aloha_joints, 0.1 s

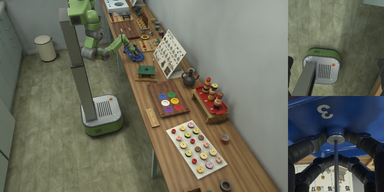R joints -45 -35 79 51 -2 -88 -9, 476 34 883, 57 -7 -82, 14 99 1, 17, tips 18 -17 146, 18 17 146, -18 5 142, -18 -5 142. L joints 89 28 63 14 132 132 -131, 95 750 1008, 0 0 -100, 100 10 0, 126, tips 18 74 147, 18 -74 147, -18 -74 147, -18 74 147. Torso joints 744. Base. Camera 4 -1731 2141, 20 67 -71, 96 -29 0
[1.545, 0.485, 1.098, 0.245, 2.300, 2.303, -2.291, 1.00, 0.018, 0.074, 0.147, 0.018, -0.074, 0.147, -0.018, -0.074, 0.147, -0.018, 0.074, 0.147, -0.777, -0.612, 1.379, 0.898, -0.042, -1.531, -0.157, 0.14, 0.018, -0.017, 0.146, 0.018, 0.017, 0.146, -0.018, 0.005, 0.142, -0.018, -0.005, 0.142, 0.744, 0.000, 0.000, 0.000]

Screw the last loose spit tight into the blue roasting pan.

[1.546, 0.486, 1.096, 0.244, 2.301, 2.302, -2.291, 1.00, 0.018, 0.074, 0.147, 0.018, -0.074, 0.147, -0.018, -0.074, 0.147, -0.018, 0.074, 0.147, -0.777, -0.613, 1.380, 0.899, -0.038, -1.531, -0.157, 0.02, 0.018, 0.017, 0.126, 0.018, -0.029, 0.114, -0.018, -0.028, 0.118, -0.018, 0.028, 0.118, 0.744, 0.000, 0.000, 0.000]
